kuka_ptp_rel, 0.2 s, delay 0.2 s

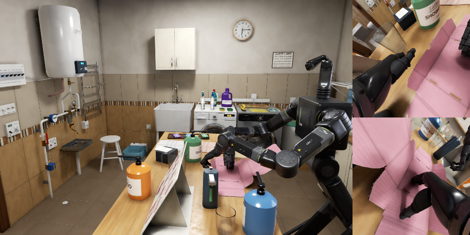R joints 39 29 -42 84 78 -77 -59, 452 -104 874, 1 4 -100, -2 100 4, 96, tips 15 -13 123, 21 106 124, 4 107 125, -12 107 122, -27 103 103. L joints 56 29 -52 80 58 -71 11, 562 130 950, -16 -6 -99, -87 48 11, 0, tips 64 -96 80, 23 -81 104, 5 -84 111, -13 -78 105, -31 -68 91. Torso joints 374. Base. Camera 589 1382 1537, 15 -96 -23, -99 -15 -1

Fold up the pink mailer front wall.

R: GRIP(89.5)
R: SET_thumb({thumb_x 0.3, thumb_y 1.1, thumb_z -0.7})
L: PTP_REL {A1 1.43, A2 1.09, A3 0.30, A4 -1.80, A5 1.84, A6 -1.87, A7 -4.78}
